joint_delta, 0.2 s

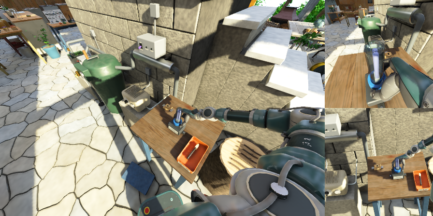R joints 60 78 -97 101 122 -10 -2, 484 -262 86, 0 59 -81, 100 0 0, 61, tips 13 9 124, 23 85 126, 6 85 126, -10 43 57, -22 42 52. Torso joints 769. Base. Camera 127 -31 688, 63 -21 -75, -32 -95 0

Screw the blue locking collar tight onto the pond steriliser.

R500500500500500500500514t501493500i500507500m500507500r500498505l501498504 B500500500
